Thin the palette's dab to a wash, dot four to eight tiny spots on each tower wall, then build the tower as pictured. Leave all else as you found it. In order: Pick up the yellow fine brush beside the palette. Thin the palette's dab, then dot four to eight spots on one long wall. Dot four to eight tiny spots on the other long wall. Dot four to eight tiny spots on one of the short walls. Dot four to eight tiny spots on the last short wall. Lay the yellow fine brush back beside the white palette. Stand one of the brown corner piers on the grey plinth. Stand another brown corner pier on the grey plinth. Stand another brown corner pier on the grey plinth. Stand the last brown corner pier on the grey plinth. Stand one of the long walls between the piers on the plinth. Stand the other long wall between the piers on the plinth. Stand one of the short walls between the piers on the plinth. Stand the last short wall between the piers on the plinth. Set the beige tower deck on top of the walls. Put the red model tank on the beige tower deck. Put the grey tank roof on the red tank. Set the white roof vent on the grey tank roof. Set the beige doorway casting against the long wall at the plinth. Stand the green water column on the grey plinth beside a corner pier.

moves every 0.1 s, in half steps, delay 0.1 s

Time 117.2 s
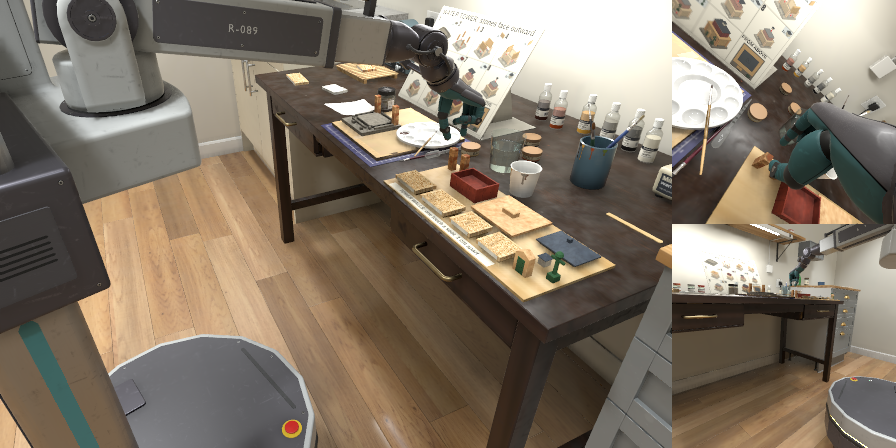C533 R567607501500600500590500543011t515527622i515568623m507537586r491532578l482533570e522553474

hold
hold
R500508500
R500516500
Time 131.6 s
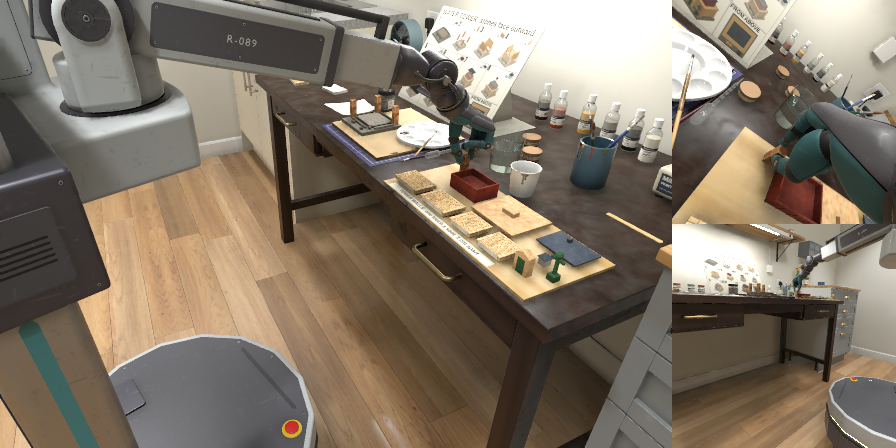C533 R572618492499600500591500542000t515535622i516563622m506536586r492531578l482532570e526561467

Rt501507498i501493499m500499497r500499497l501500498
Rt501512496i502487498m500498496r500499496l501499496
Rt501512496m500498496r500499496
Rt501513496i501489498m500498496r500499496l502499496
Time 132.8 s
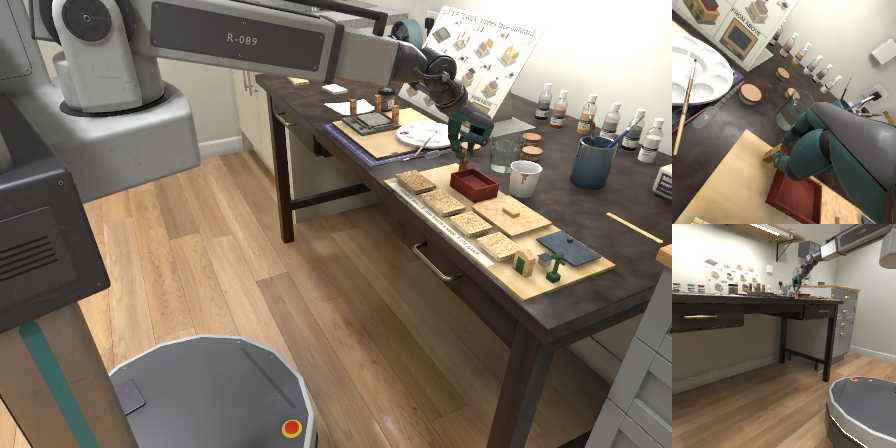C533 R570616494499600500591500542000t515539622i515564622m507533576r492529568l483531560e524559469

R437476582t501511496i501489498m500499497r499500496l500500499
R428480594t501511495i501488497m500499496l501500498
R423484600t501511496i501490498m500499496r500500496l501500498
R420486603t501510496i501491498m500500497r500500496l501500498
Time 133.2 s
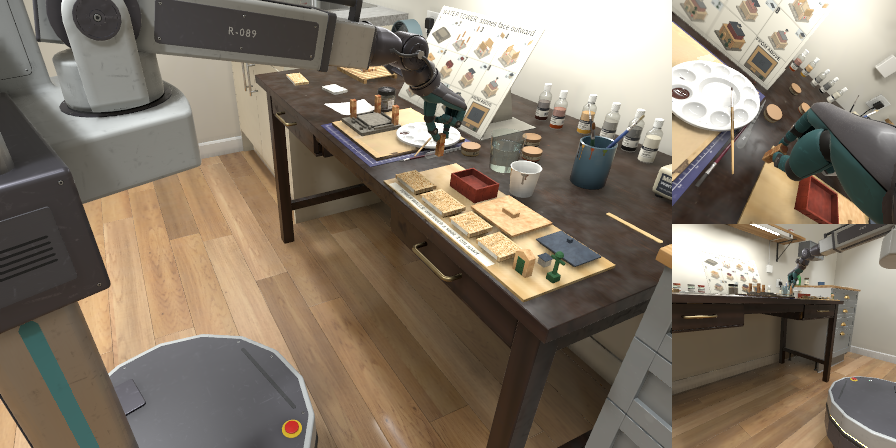C533 R558611509500600500591500542000t515540622i515564622m507533574r492529567l483531559e513555482

R419490605t501511496i501490498m500500497
R419494605
R423496602t501509496i501492498r500500498
R423500600t501508497i501494499
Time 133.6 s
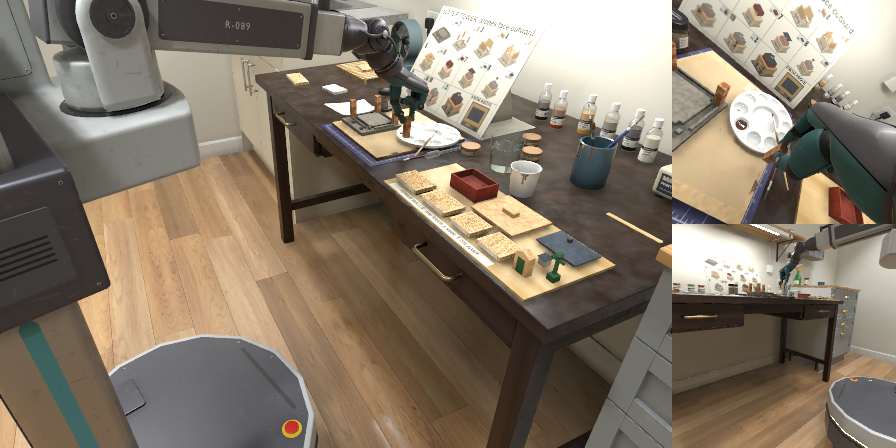C533 R541608531500600500591500542000t515539622i516563622m507533570r492529564l483531557e499553499

R429502592t501507498i501494499m500500501r500500499l501500502
R442504576t501510496i501489498m500500502
R459506557t501511496i501488498m500500501l501500501
R475508533t501511496i501491498
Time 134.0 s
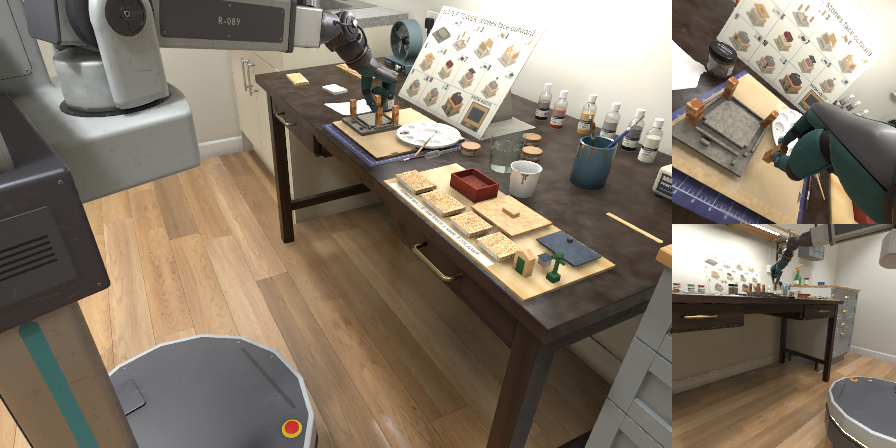C533 R525609550500600500591500542000t515539622i516564622m507533571r492529564l483531557e487553515

R489508515t501509497i501493499m500500499
R498506506t501507497i501495499m501500500l500500501
R502504501500498500500t501506498i501497500m500500502r499500500l501500503
Rt501505498m500500504r499500502l501500504
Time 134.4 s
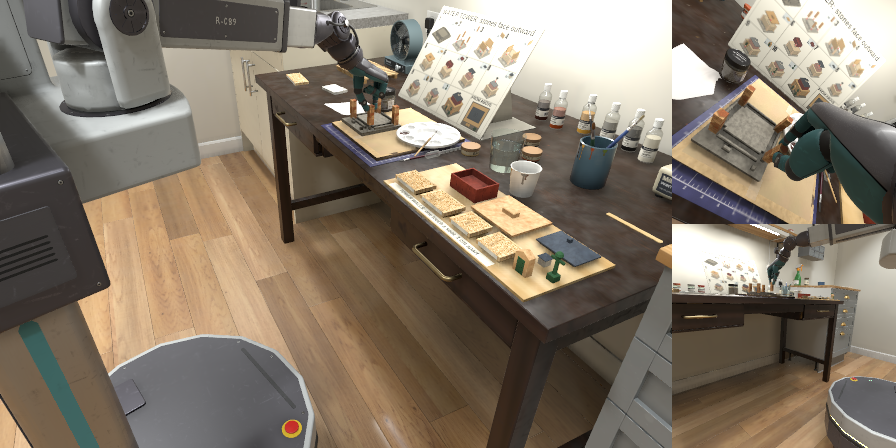C533 R522610555500600500591500542000t515539622i516563622m507533571r492529565l483531557e484555519

R503500499i500498499m499501505r499501503l501500505
Rt501506498i500496499
Rt501508497i500494499
Rt501510496i501490498m500500499r500500497l501500500
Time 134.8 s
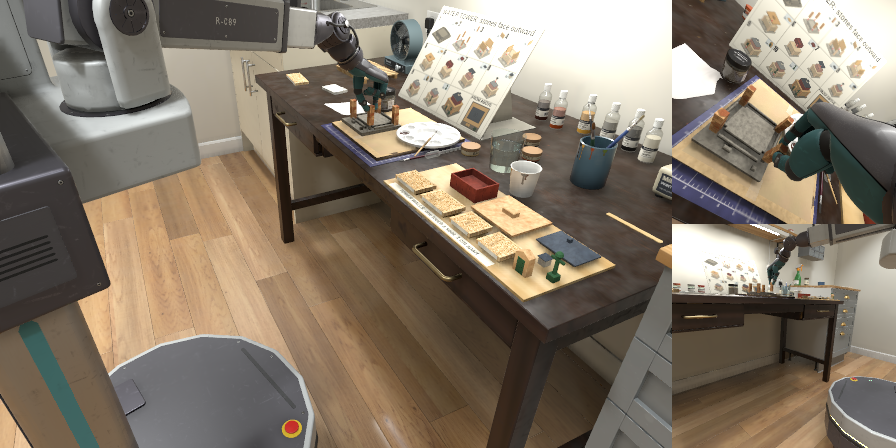C533 R522610555500600500591500542000t515539622i516565623m506533576r492530569l483531561e484555519

Rt501511496i502488498m501499496r500500496l501500498
hold
Rt501511495i502488497m500499496r500500496l500500498
R501500498t501511496i501491498r500499496
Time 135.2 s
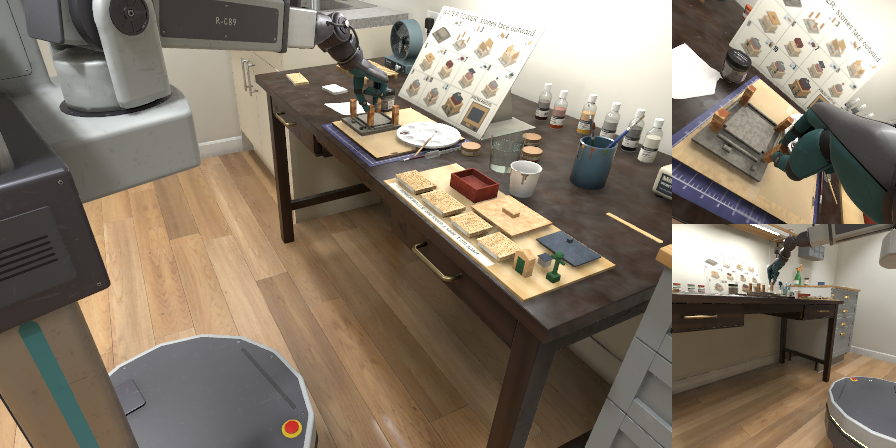C533 R522610555500600500591500542000t515539622i516563622m507533573r492530567l483530559e484555519

Rt501508497i500493499
Rt501510496i501491498
R503500499t501511496i501488498
Rm500500499l501501500
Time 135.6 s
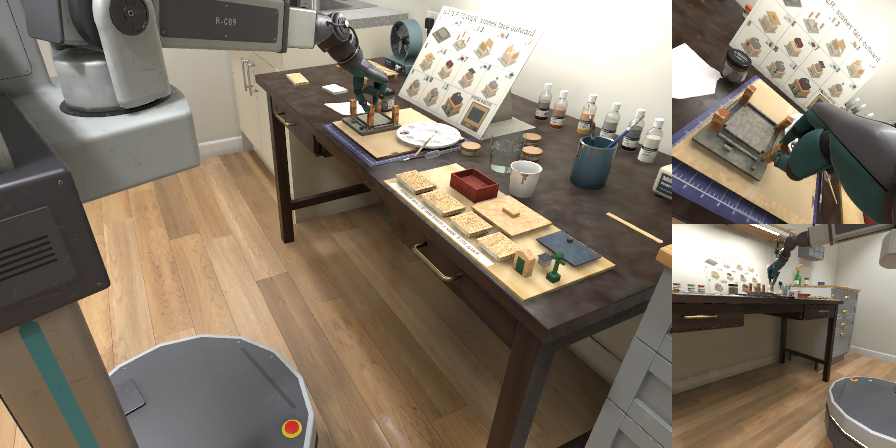C533 R522610555500600500591500542000t515540622i515564623m507532571r492529564l482530557e484555519

hold
Ri501490498
R498502499502500496500t501509497i501494499
R496506498502498494500t501507497i501496499m500500501r500501500l501500502
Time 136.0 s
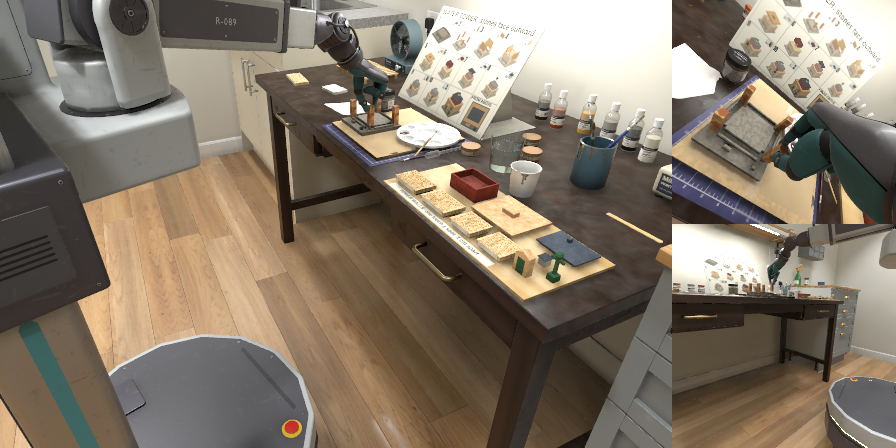C533 R522610555500600500591500542000t515539622i516563622m507532570r492529564l483531557e484555519

R496512498502498494500t501505498i500497500m500500503r499501501l501500503
R498514499502498496500i500497499m500501505r499501503l501500505
R500514500t501508497i501491498m500501505r499500503
R503510499t501511495i502487497m500500501r500500499l501500501
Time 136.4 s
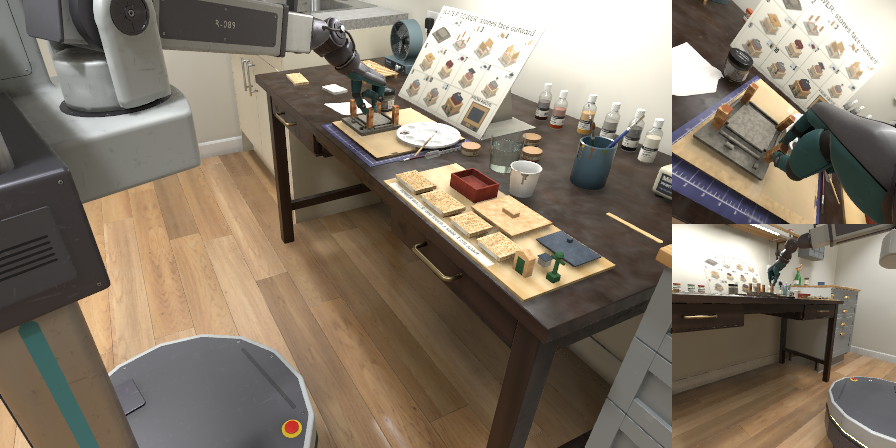C533 R521612554504600501590496543000t516540622i515565623m507533573r492530566l483531559e482557518

R503506499m500500498r500500496l501500499
Rt501512495m500499496l501500498
Rl501500498
Rm500500497r500499497
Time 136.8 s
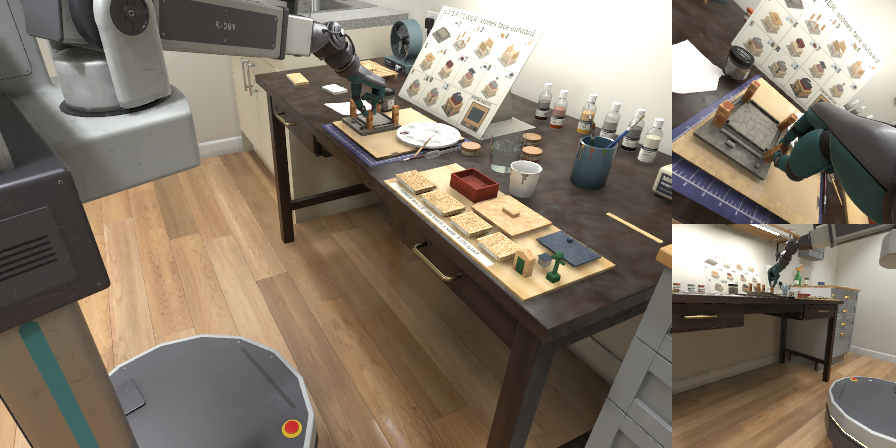C533 R521614554504600501590496544000t515540621i516564622m507533573r492530566l483531559e482559518

hold
hold
hold
hold
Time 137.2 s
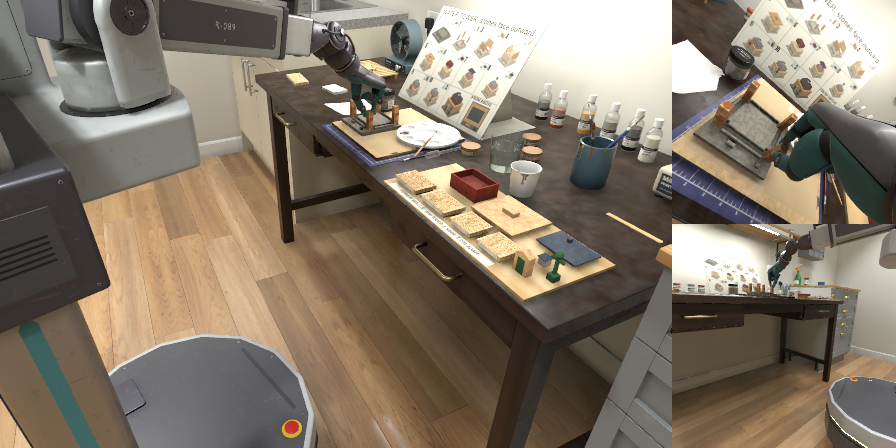C533 R521614554504600501590496544000t515540621i516564622m507533570r492529564l483531557e482559518

hold
hold
hold
hold
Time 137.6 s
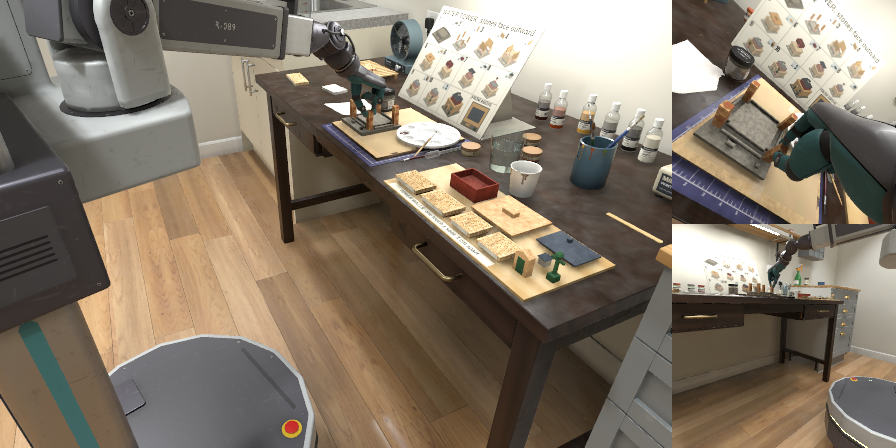C533 R521614554504600501590496544000t515540621i516564622m507533570r492529564l483531557e482559518

hold
hold
hold
hold
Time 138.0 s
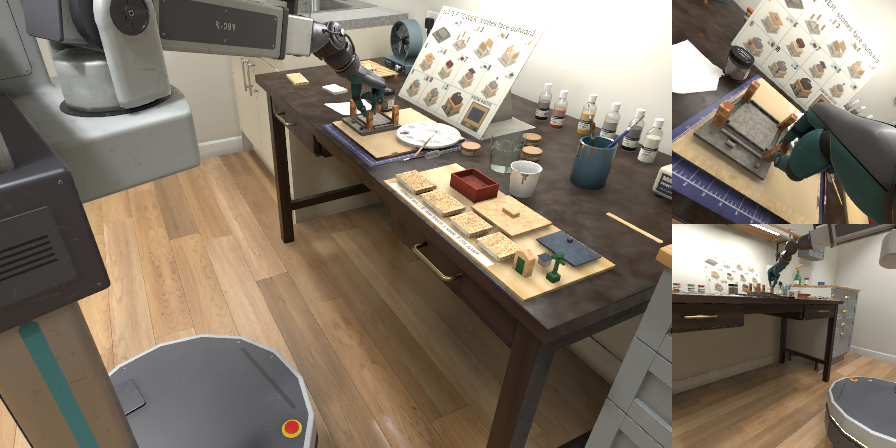C533 R521614554504600501590496544000t515540621i516564622m507533570r492529564l483531557e482559518

hold
hold
hold
Rt501506498i501494499
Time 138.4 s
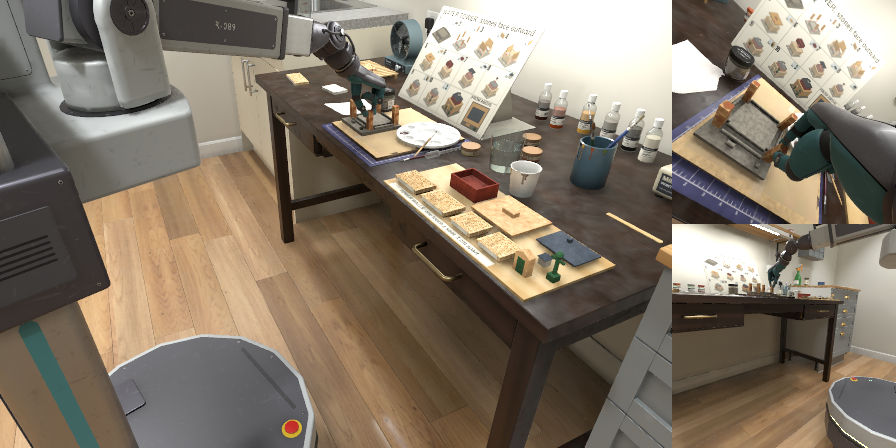C533 R521614554504600501590496544000t515540621i516564622m507533570r492529564l483531557e482559518

Rt501500500i500501500r500500499l501500500
R500498500t500499500r500500499l501500500
Rr499500500l500500501
Rt500499500i500501500r499500500l500500501
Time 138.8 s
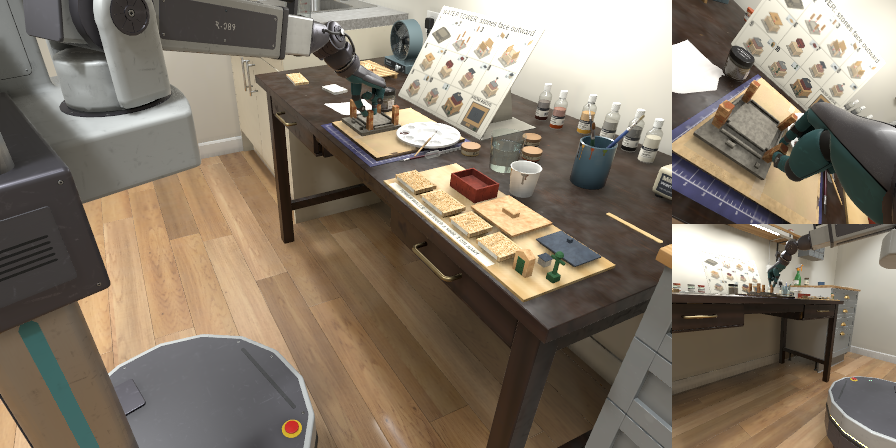C533 R521614554504600501590496544000t516539622i515566623m507533570r493529564l483530557e482558518

R503500499t500499500r499500500
R503496497500502500500t500495500i500505500m500500501r500500501
R505490493499504502500t500487500i500510500m500502505r500500505l501500502
R509488478497514503500t500483500i500513500m500501510r500501510l500501509
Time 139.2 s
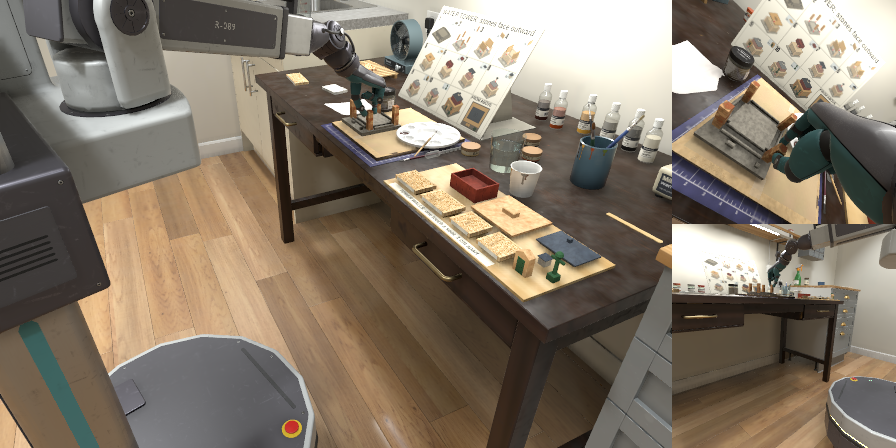C533 R521613554504600501590496543000t516537622i516567623m507533570r492529564l482530557e482558517

R517490459492524503500t499483500i499514500m500500509l500501507
R526496437484540506500t499485500i499513500m499502509r499502508l500501507
R533502421481552509500t500487500i500512499m499502507l500501506
R539508406478560510500t500488500i500511498l500501505
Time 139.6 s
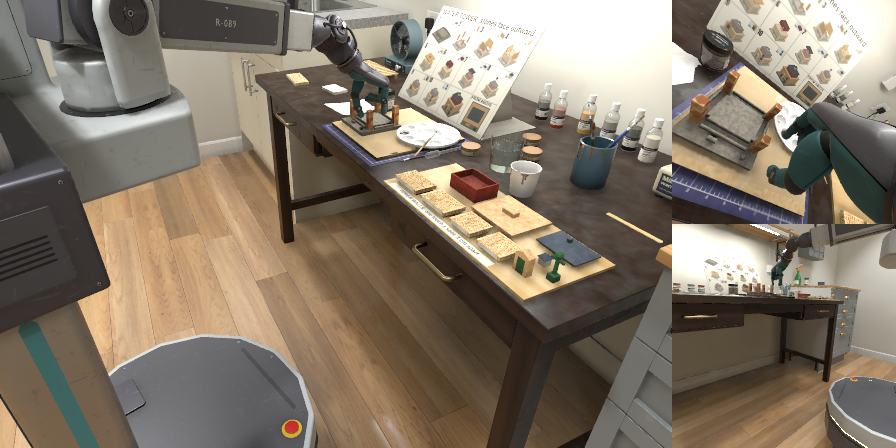C533 R524611546501600495596501527027t515517622i515584623m507534581r492530575l482531565e484555517

R542512400476564511500t500488500i500510498m500501503r500501501
R546514396473568513500t500488500i500510497l500501502
R546514396471568512500t500490500i500509498
R546514396473568513500i500505499
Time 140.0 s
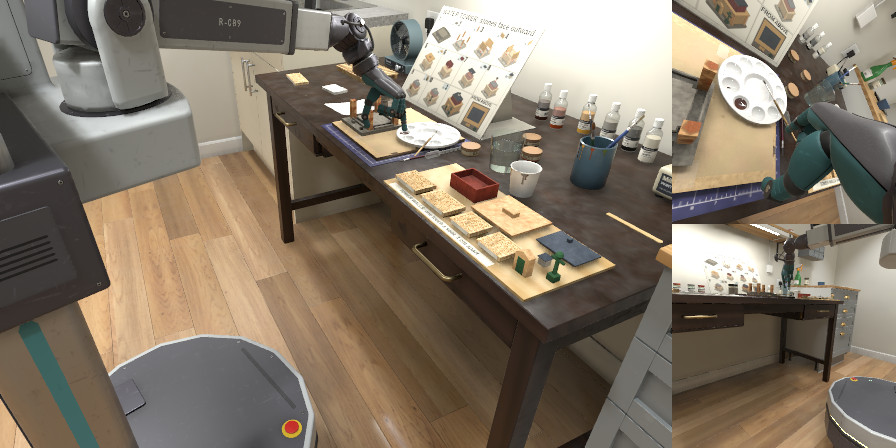C533 R531613526488598482598509482050t515502622i515597620m506536586r491531578l482532569e494556516

R544514395474566511500i500501500
R545516393474566511500
R544516395473566513500i500498501
R543514403476560511500i500498501
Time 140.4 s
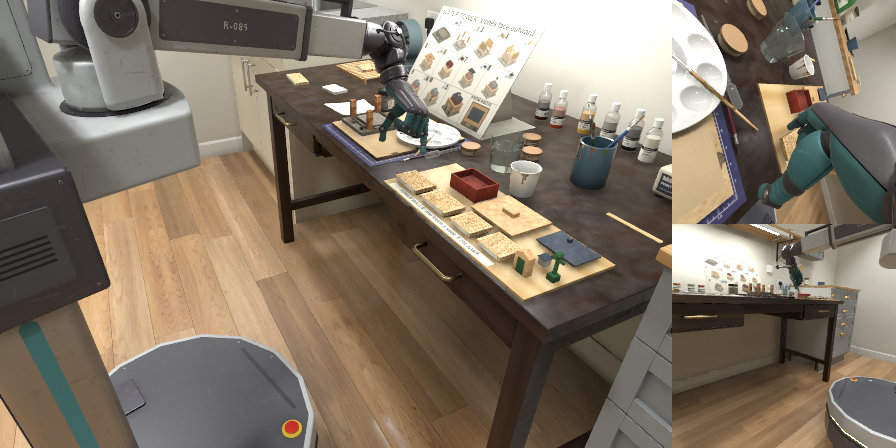C533 R540616503470592476577509437058t515496622i515602619m506536586r491532578l482532570e514560513

R537512416478552510500i500497501
R527508435484540508500
R518506458489526506500
R509504478493514501500
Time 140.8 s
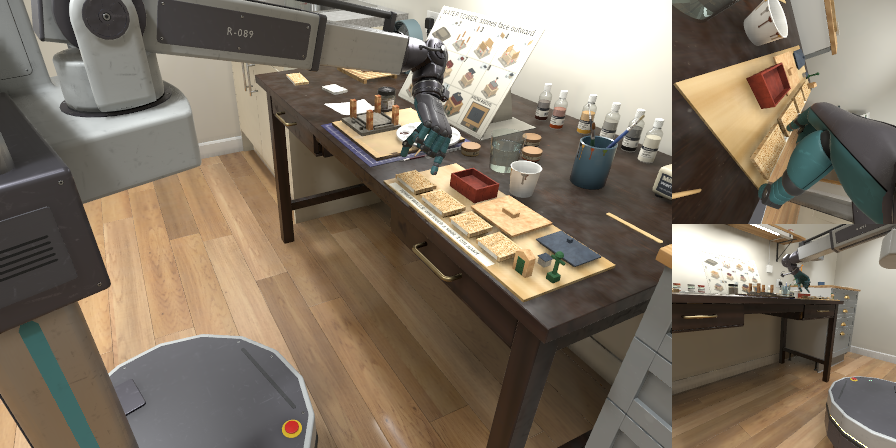C533 R547618486454586478547502412056t515496622i515599620m506536586r491532578l482532570e534566505

hold
hold
hold
hold
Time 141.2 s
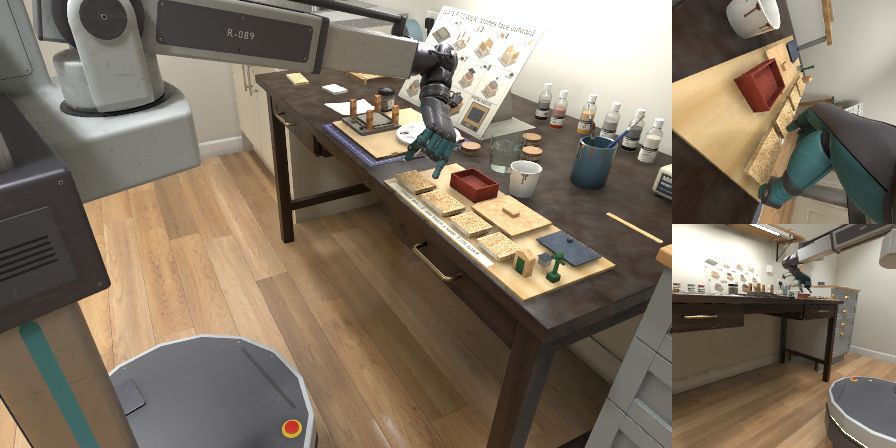C533 R548618483452585478542500409056t515496622i515598620m506536586r491532578l482532570e537567504

R503508499
R503514499
R503522497
R503526497498500499500
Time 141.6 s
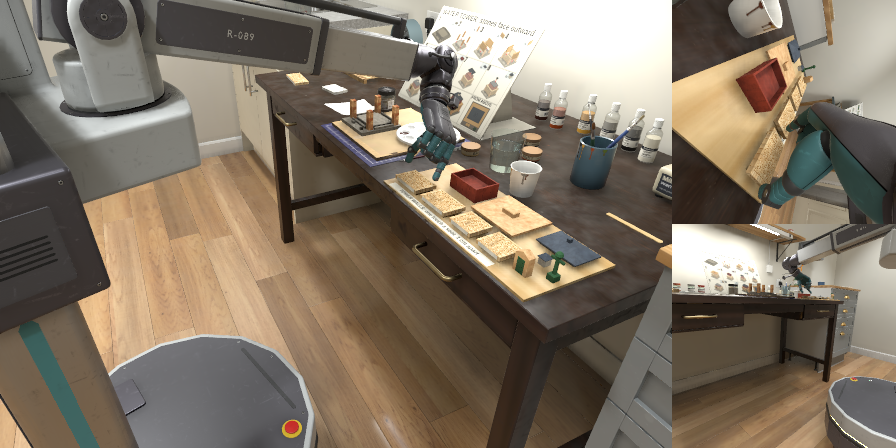C533 R548620483452585478542500409056t515496622i515598620m506536586r491532578l482532570e537569504

R503526499
R500522500
R500516500
R501512498
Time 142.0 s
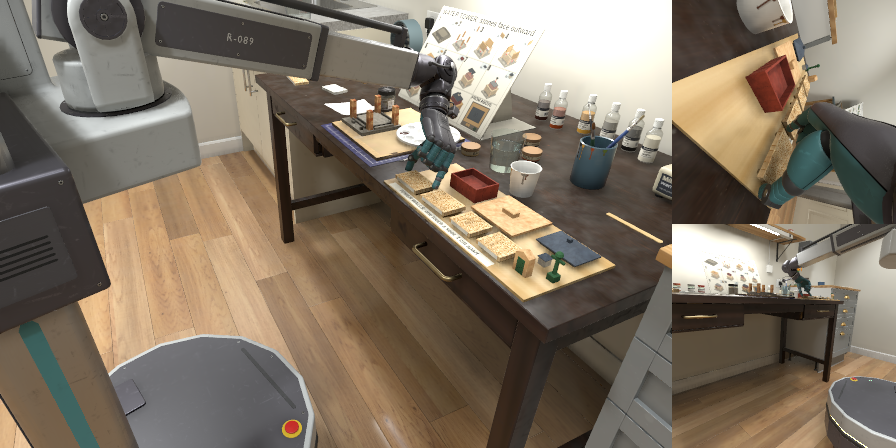C533 R548625483453585477542499409056t515496622i514599620m506536586r491532578l482532570e537573504

Ri502501500
hold
Ri502504499
Ri501505499
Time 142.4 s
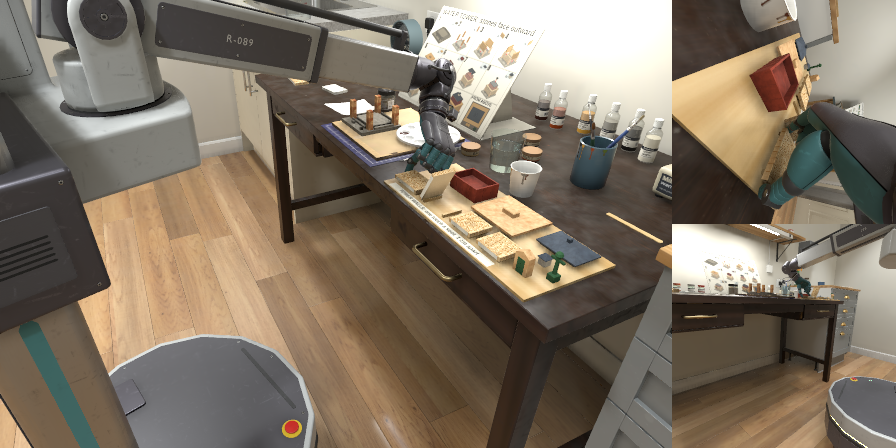C533 R548626483453585477542499409055t515496622i515595621m506536586r491532578l482532570e537574504

Rt500502500i501502500
Rt500505500i500502500
hold
Ri500497501
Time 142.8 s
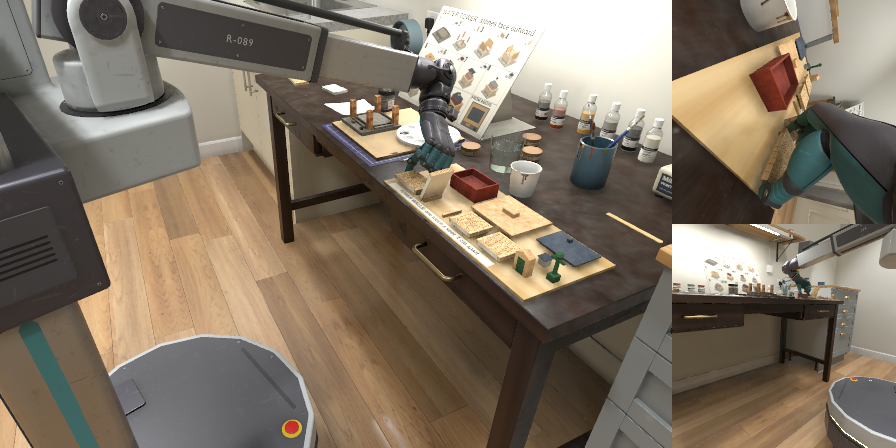C533 R548626483453585477542499409053t515497622i516595621m506536586r491532578l482532570e537574504

Rt500507501i500492502m500499497r500499496l501500498
Rt500511501i500488502m500498496l502499496
Rt500512501m500498496r500499496
Rt500515501i501488502m500498496r500499496l502499496
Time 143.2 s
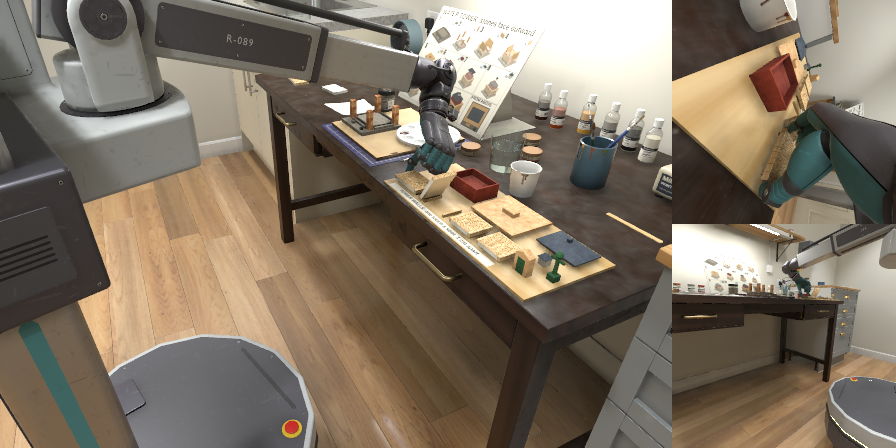C533 R548626483453585477542499409052t515498622i515593621m506535584r491531576l482532568e537574504

Rm500498496r500499496l501499496
R502494501m501499496r500499496l501499496
R502484501m501499496r500499496l501499496
R500466500504498500500i500490501m500499496r500499496l501500497
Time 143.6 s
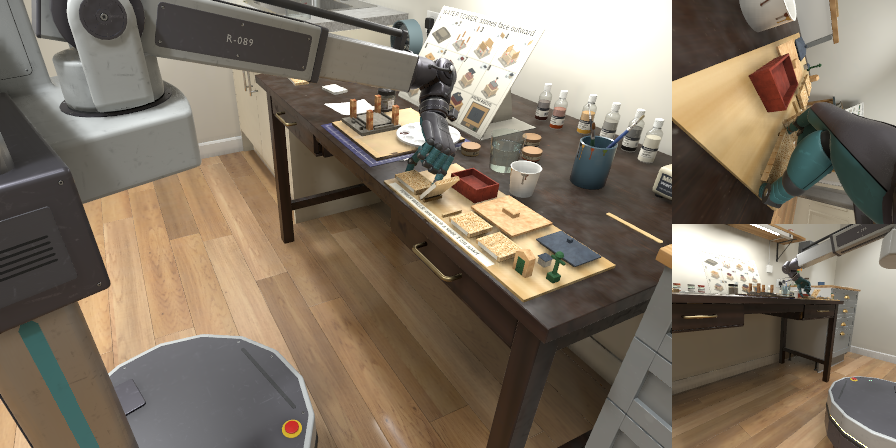C533 R548626483453585477542499409050t515497622i515592622m506533579r492530572l483530562e537574504

R500448500508494497500m500499496r500499496
R499434497518488492500m500499496r500499496l500501498
R499428497527480487500
R498434495540472482500m500500497r500500496l500501498
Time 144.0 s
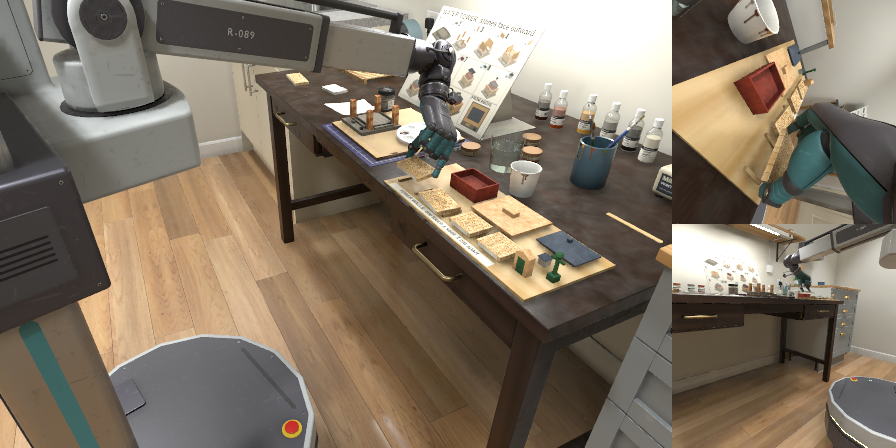C533 R548616483456588481546504411050t515497622i515592622m507532574r492528568l484530559e534563501

R498444495548466479500
R496458494551462476500
R499468493554460475500m500501498r500500497
R506474496556460476500
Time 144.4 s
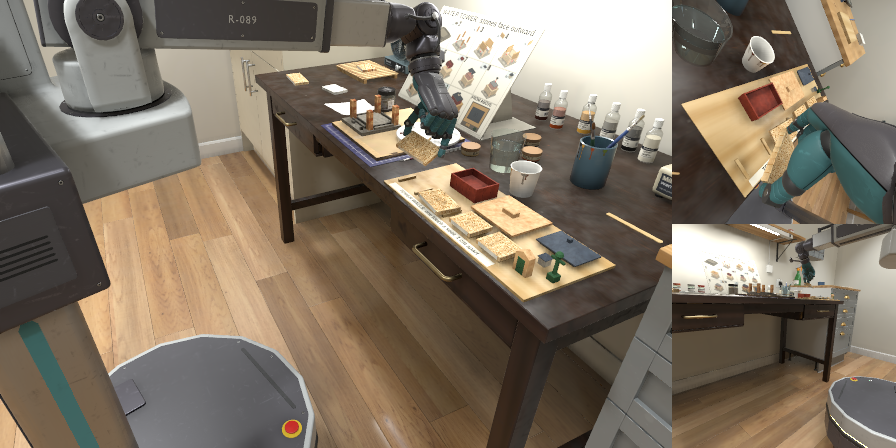C533 R548604482471596502567522429050t515497622i515592622m507532571r492528565l483531556e520546485

R514478497557460474500
R524482499557462474500
R529488499557462474500
R528498496556462476500
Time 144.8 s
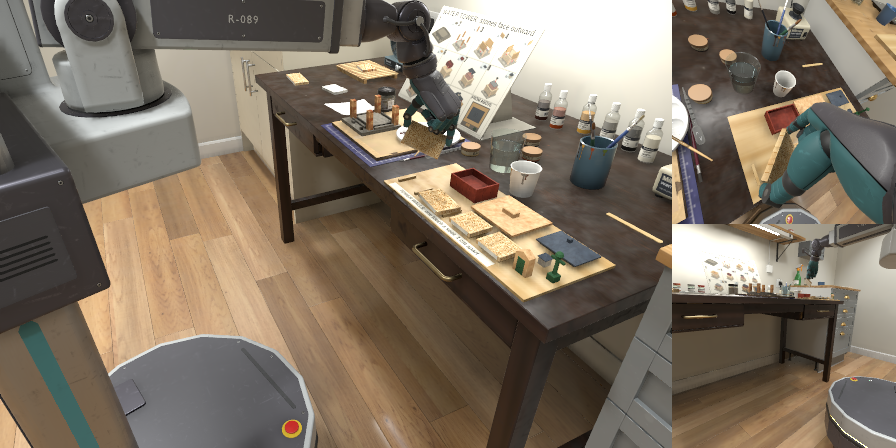C533 R550599483482593533588531462050t514497622i515592622m507533570r492528564l483531556e510542464

R520510493554462475500
R505522489557462474500
R490532487556462476500
R479546487550466478500
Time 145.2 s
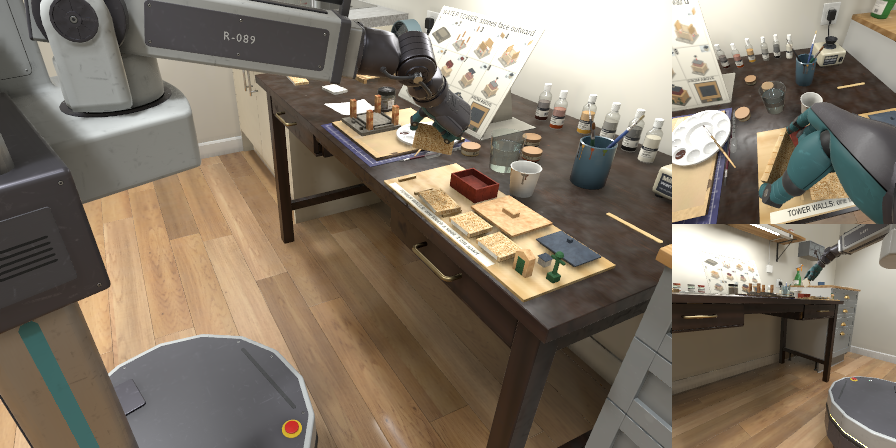C533 R554600483483576562598522500050t514497622i515592622m507533570r492528564l483531556e511552444

R476560490543470479500
R481568494533478483500
R490566498524486490500
R496554498512492496500
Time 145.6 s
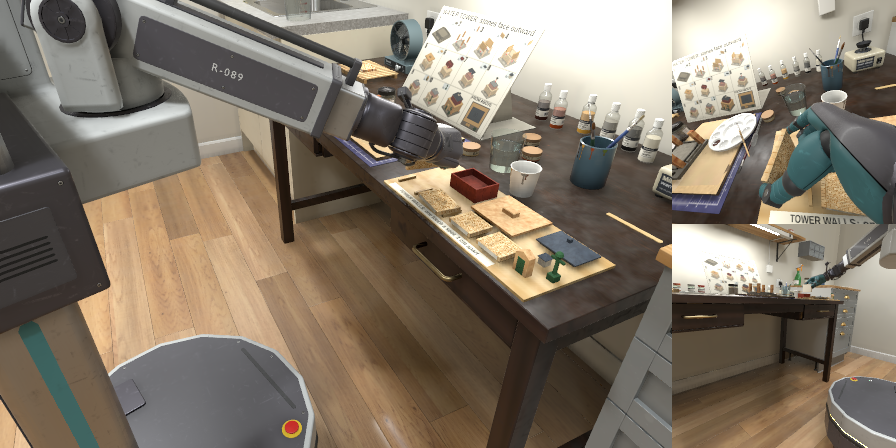C533 R549610482477557579597503526050t514497622i515592622m507533570r492528564l483531556e511573431

R500540500
R500524500
R499514502
hold
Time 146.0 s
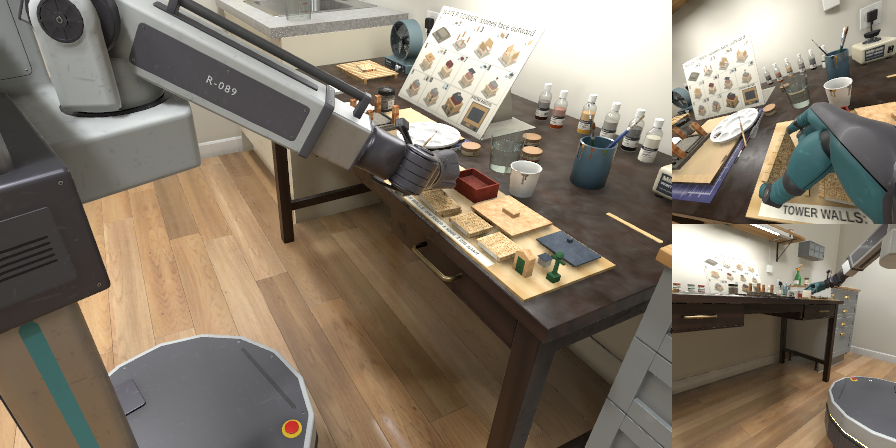C533 R548619481475552581596500529050t514497622i515592622m507533570r492528564l483531556e512583430

hold
hold
R502500501t499508501i500495501r500500499
Rt501500500i500501500r500501500
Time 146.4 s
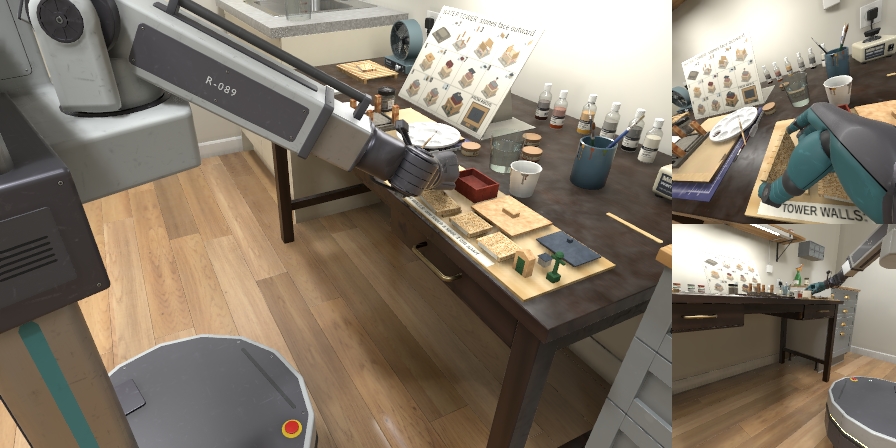C533 R548619481475553581596500529050t515497622i515592622m507533570r492528564l483531556e512584430

Rt500499500r499500500
Rr500500499
Rt500499500i500501500r500500499
Rt500499500
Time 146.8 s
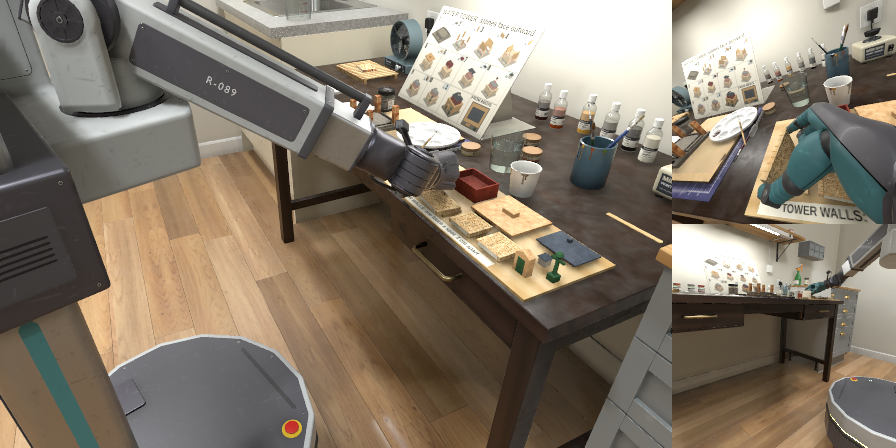C533 R548619481475553581596500529052t516496622i515594621m507533570r492529565l483531556e512584430

R502498501t500496500i500504499
R503494499
R502488494t500498500i501503499m500500505r500500503l500500502
R504480491t500501500i501503499m500502509r500499505l500499506
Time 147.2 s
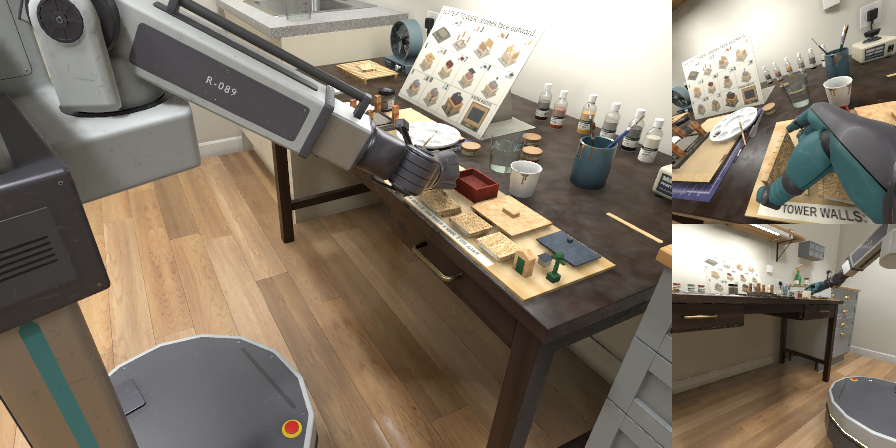C533 R548619481475553581596500529058t515492622i515597620m507533570r492529565l483531556e512583430

R505470487m500502509r499502509l500500506
R506464485t500502500m499503509r499502507l499501507
R505470487m499502507r500501504l500500505
R505480493m500502506r500501504l499501507
